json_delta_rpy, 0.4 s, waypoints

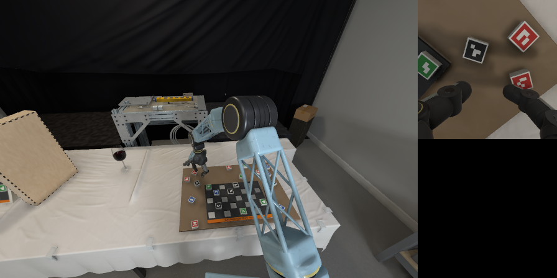R 709 328 829, 0 0 -100, 64 77 -1, 41, tips 0 -33 176, 30 120 162, 0 31 178, -30 122 159. Base. Head 5 35. Camera 28 210 1583, 81 6 -58, 8 -100 0

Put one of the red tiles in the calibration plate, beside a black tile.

{"arm": {"position": {"x": 47.8, "y": 41.6, "z": -17.6}, "rotation": {"roll": 0.0, "pitch": -0.1, "yaw": 24.2}, "thumb": {"thumb_x": 0.0, "thumb_y": -1.0, "thumb_z": 0.0}, "index": {"index_x": 0.0, "index_y": 5.8, "index_z": -4.4}, "middle": {"middle_x": 0.0, "middle_y": -0.2, "middle_z": 0.1}, "ring": {"ring_x": 0.0, "ring_y": 1.1, "ring_z": -1.2}}}
